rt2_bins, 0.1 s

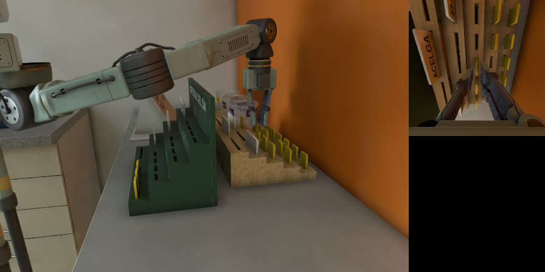R 812 -194 133, 0 0 -100, 94 -35 0, 16. Base. Camera 268 -890 359, 44 85 -30, 88 -47 -4

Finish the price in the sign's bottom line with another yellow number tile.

0 128 128 127 128 128 128 221 128 128 128
